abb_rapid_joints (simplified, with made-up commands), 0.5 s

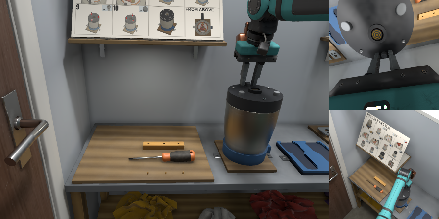R joints -34 -13 106 -3 77 18, 483 268 241, 17 5 -99, -28 96 0, 25. Base. Camera -269 351 451, 89 22 -41, 25 -97 3
MoveAbsJ [-33.9,-12.9,106.3,-3.2,77.2,18.2], v10, fine, tool0;
g_MoveTo 24.7;
Set_base [0.0,0.0,0.0];

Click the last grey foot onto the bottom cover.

MoveAbsJ [-34.1,-13.3,105.2,-3.3,78.3,18.4], v10, fine, tool0;
g_MoveTo 21.6;
